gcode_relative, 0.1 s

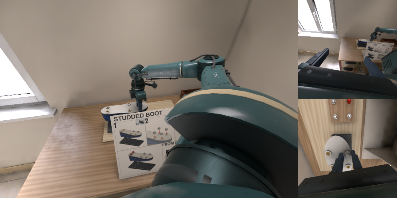R 426 -455 178, 1 1 -100, -85 53 0, 24. L 266 311 600, 64 -62 -45, -74 -66 -13, 110. Base. Head -54 38. Camera 80 -70 632, 46 -64 -62, -81 -59 0

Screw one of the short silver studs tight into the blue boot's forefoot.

T1 G91 G1 X0.0 Y0.0 Z0.0 A0.0 B0.0 C4.7 S30.4
